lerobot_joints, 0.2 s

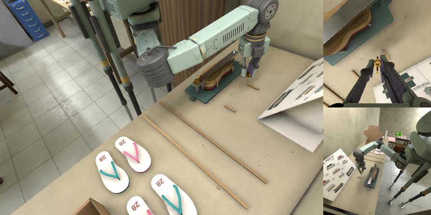R joints 38 99 -77 113 -77 97 -67, 644 150 94, 1 0 -100, 58 81 1, 15. Torso joints 618. Base. Camera 917 -437 632, -57 33 -76, 66 74 -17
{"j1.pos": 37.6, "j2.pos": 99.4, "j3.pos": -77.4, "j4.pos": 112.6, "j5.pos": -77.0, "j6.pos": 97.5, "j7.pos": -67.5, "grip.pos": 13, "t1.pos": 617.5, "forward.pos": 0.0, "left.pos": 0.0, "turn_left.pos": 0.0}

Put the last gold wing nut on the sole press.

{"j1.pos": 33.6, "j2.pos": 100.0, "j3.pos": -75.0, "j4.pos": 114.7, "j5.pos": -74.9, "j6.pos": 99.2, "j7.pos": -78.2, "grip.pos": 7, "t1.pos": 617.4, "forward.pos": -0.2, "left.pos": -0.1, "turn_left.pos": 0.0}
